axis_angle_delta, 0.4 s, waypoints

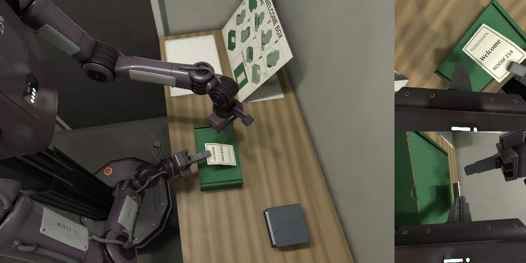R 466 -69 936, 94 23 -25, 26 -2 97, 0. L 552 -3 945, 8 -15 -99, -86 -51 0, 0. Base. Camera 404 -370 1775, 5 42 -91, 98 -19 -3

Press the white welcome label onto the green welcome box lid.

right position: -0.8 0.4 -3.5; rotation: 0.08 0.22 -0.97 0.5; gripper: 0.0
left position: -0.5 -5.9 -3.2; rotation: -0.07 -0.53 -0.85 0.7
base: 0.0 0.0 0.0
